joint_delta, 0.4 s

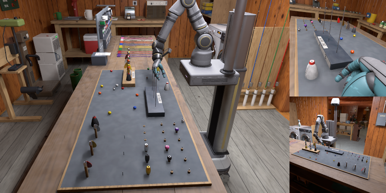R joints 5 21 5 134 75 48 -98, 342 155 57, -40 40 -83, 71 70 0, 26, tips 12 13 104, 13 66 105, 5 37 63. Torso joints 581. Base. Camera 519 1308 535, -6 -88 -46, -100 7 0

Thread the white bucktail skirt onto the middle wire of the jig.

R492494507500505494511501t500500500i501500500m500500499 B500500500
